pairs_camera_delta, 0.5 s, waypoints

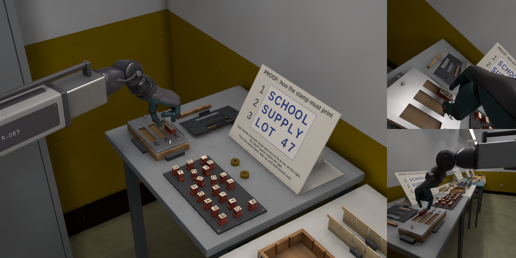R -81 -25 1628, 3 83 56, 88 -29 38, 13, tips 15 25 122, 15 70 123, 6 36 87, -9 31 78, -18 32 69. Base. Camera 963, -4 -83 -56

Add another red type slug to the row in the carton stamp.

position x=+51 y=+81 z=-123 rotation rx=+0.1 ry=-0.9 rz=-0.7 grip=-3 thumb thumb_x=+0 thumb_y=+2 thumb_z=+0 index index_x=-1 index_y=-2 index_z=+0 middle middle_x=+0 middle_y=+0 middle_z=+0 ring ring_x=+0 ring_y=+0 ring_z=-1 little little_x=+0 little_y=+0 little_z=+1 | base forward=+0 left=+0 turn_left=+0.0
